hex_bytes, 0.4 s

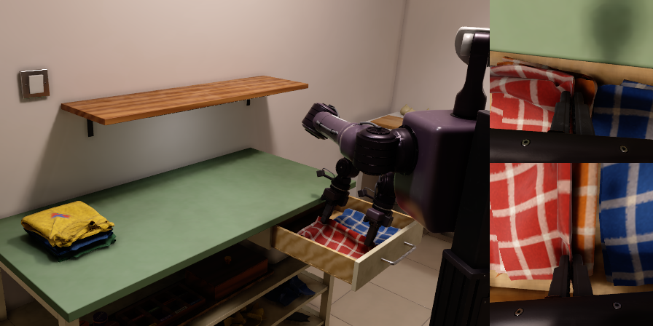R 452 788 1494, -24 97 -8, 65 22 72, 4. L 322 772 1628, -30 95 -2, 65 22 73, 3. Base. Camera 1492, 1 33 94, 100 -4 0

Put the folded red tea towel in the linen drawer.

80B7FC800800800800FFF80B80780C800800800FFB800800800
